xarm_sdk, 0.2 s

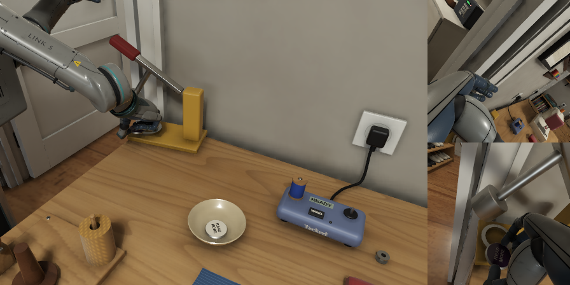R 519 39 785, -25 14 -96, 44 90 1, 16, tips 17 23 104, 17 73 105, 6 34 78, -8 29 71, -17 31 64. L 380 106 1106, 76 -63 -16, -62 -78 14, 93, tips 15 10 122, 21 -103 119, 4 -105 123, -13 -106 119, -28 -102 98. Camera 846 -583 1236, -16 80 -57, 97 23 5
right.set_servo_cartesian([519.4, 38.9, 785.1, 179.1, -16.4, 154.4])
right.set_gripper_position(143)
right.move_thumb(16.9, 22.9, 104.4)
right.move_index(16.9, 73.1, 104.9)
right.move_middle(6.2, 34.0, 78.4)
right.move_ring(-8.0, 29.4, 71.4)
right.move_little(-17.2, 31.2, 63.7)
left.set_servo_cartesian([380.0, 105.5, 1105.8, 139.5, -77.9, 1.4])
left.set_gripper_position(850)
left.move_thumb(15.0, 9.7, 122.0)
left.move_index(21.3, -103.4, 119.1)
left.move_middle(4.0, -104.9, 122.9)
left.move_ring(-12.6, -105.6, 119.4)
left.move_little(-28.3, -101.5, 98.4)

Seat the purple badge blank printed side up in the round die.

right.set_servo_cartesian([524.7, 73.3, 779.0, 179.1, -16.2, 156.0])
right.set_gripper_position(118)
right.move_thumb(17.0, 24.6, 104.6)
right.move_index(17.0, 71.0, 104.3)
right.move_middle(6.2, 33.9, 78.3)
right.move_ring(-8.2, 29.5, 70.3)
right.move_little(-16.6, 31.3, 64.1)
left.set_servo_cartesian([380.2, 105.7, 1105.8, 139.4, -77.9, 1.5])
